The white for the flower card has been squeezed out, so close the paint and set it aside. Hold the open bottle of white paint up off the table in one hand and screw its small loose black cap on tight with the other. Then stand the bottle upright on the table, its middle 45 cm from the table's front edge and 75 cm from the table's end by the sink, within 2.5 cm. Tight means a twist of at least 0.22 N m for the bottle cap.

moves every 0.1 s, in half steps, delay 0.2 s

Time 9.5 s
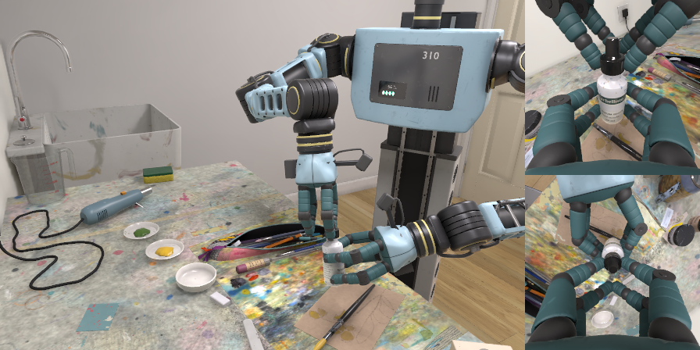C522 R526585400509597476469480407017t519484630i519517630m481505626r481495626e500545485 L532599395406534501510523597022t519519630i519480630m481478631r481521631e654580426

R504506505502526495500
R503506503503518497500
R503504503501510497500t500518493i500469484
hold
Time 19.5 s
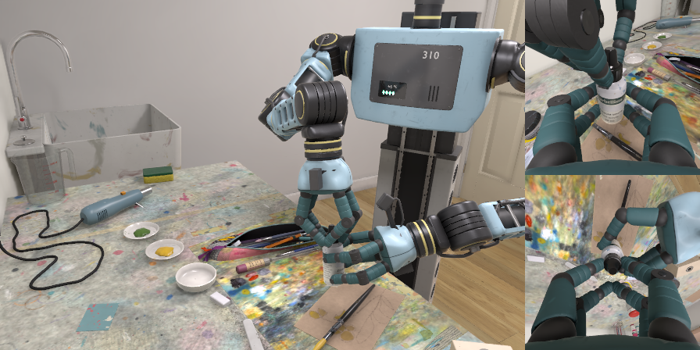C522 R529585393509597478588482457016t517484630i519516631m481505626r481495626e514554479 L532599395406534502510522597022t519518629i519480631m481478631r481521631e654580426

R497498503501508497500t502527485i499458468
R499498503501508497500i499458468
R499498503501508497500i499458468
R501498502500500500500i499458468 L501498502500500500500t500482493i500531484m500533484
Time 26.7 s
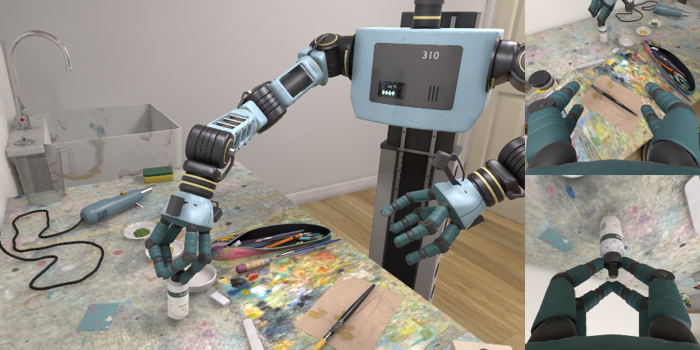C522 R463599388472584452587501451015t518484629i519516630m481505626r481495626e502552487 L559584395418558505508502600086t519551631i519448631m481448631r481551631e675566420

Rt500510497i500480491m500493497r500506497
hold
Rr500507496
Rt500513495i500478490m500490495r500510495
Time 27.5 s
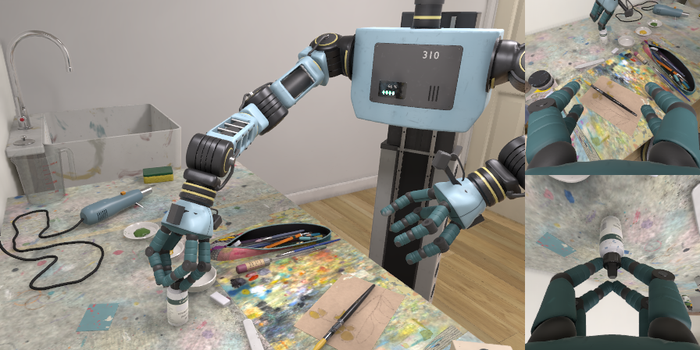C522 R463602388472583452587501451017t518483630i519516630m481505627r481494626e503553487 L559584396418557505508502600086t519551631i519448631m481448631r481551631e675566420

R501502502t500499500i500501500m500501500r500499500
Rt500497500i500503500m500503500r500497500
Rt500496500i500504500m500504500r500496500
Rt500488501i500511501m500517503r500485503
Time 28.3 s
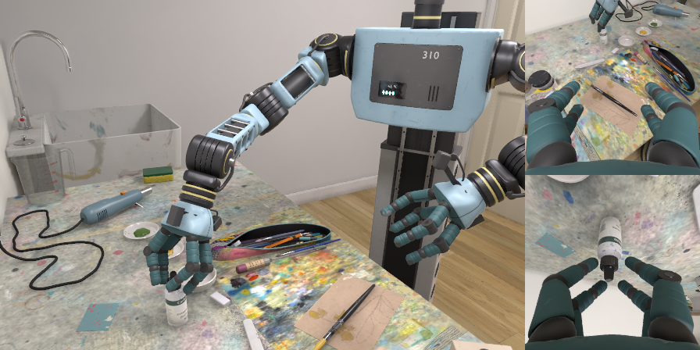C522 R463603388472583452587501451044t518468631i519528631m481521629r481480629e503553487 L559584396418558505508502600086t519551631i519448631m481448631r481551631e675566420

R504486511r500494500
R507482512
R508478514
R508472516m500501500
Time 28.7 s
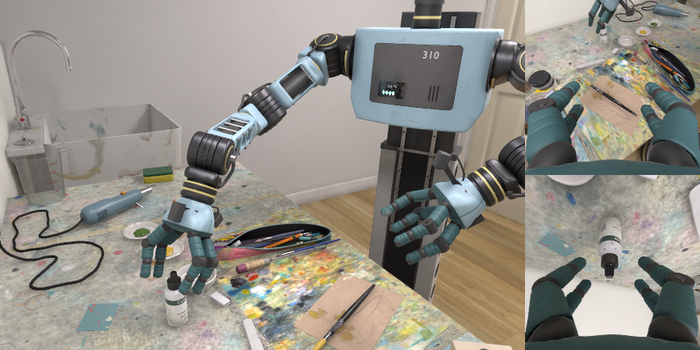C522 R464601389472583452587501451069t518457631i519542631m481541631r481459631e502553489 L559584396418557505508502600086t519551631i519448631m481448631r481551631e675566420

R511468517
R513464523
R517460528
R523452543502500499500
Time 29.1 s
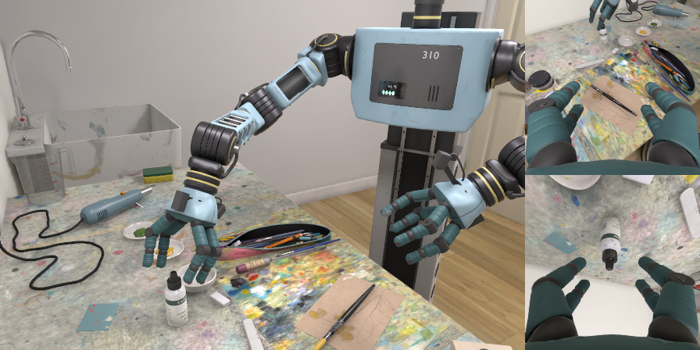C522 R465597391472583452587501451069t518457631i519543631m481542631r481458631e499554492 L559584396418557505508502600086t519551631i519448631m481448631r481551631e675566420

R534442562503500497500
R541444574505500496500
R543452573505500496500
R534466562505500496500
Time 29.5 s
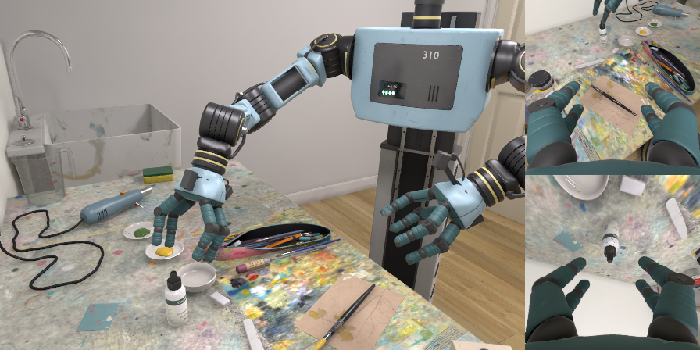C522 R469589397472584453587502451069t518457631i519543631m481543631r481457631e495555499 L559584396418557505508502600086t519551631i519448631m481448631r481551631e675566420

R526476546505500496500
R518486531505500496500
R512490519505500496500
R506494510
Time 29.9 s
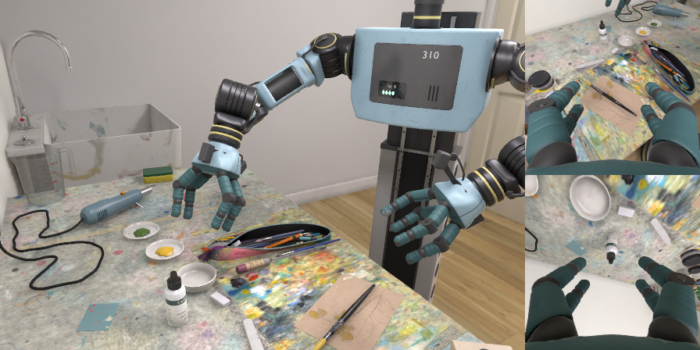C522 R475582408473585455587501451069t518457631i519543631m481543631r481457631e491556507 L559584396418557505508502600086t519551631i519448631m481448631r481551631e675566420

hold
R501498504
hold
hold
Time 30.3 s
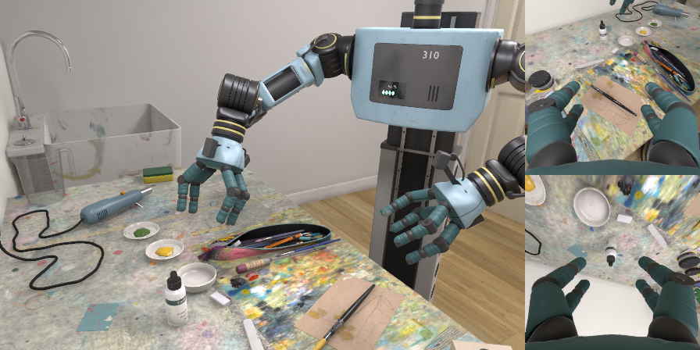C522 R477581411475586457587501451069t518457631i519543631m481543631r481457631e490556508 L559584396418557505508502600086t519551631i519448631m481448631r481551631e674566420

hold
hold
hold
hold
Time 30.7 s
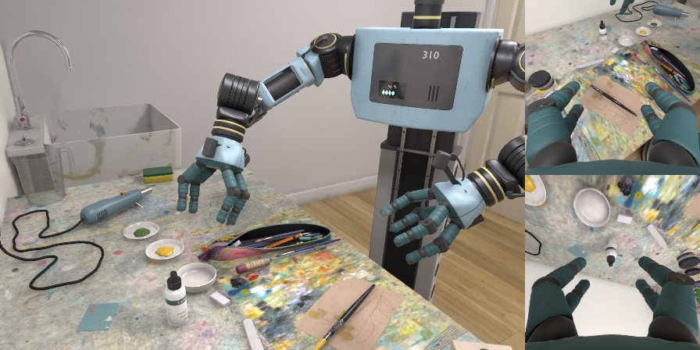C522 R477581411475587457587501451069t518457631i519543631m481543631r481457631e490556508 L559584396418558505508502600086t519551631i519448631m481448631r481551631e675566420

hold
hold
hold
hold
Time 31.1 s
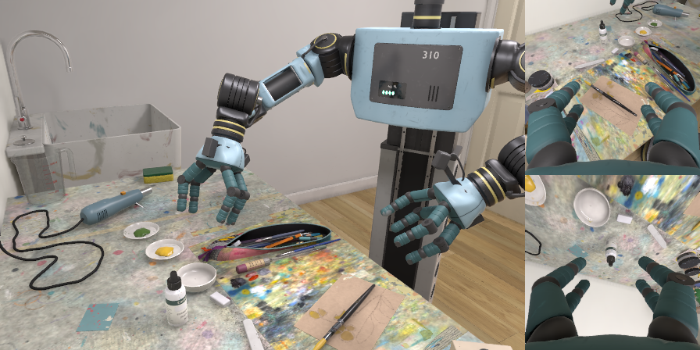C522 R477581411475587457587501451069t518457631i519543631m481543631r481457631e490556508 L559584396418558505508502600086t519551631i519448631m481448631r481551631e675566420

hold
hold
hold
hold
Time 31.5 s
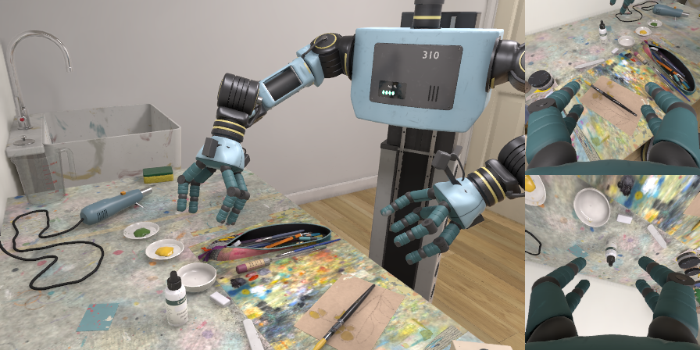C522 R477581411475587457587500451069t518457631i519543631m481543631r481457631e490556508 L559584396418558505508502600086t519551631i519448631m481448631r481551631e675566420

hold
hold
hold
hold
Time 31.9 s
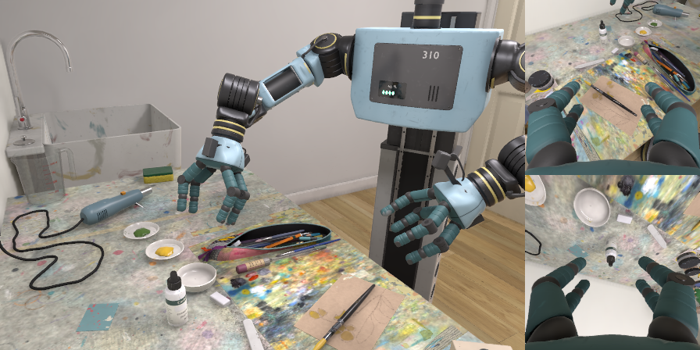C522 R477581411475587457587500451069t518457631i519543631m481543631r481457631e490556508 L559584396418558505508502600086t519551631i519448631m481448631r481551631e675566420

done
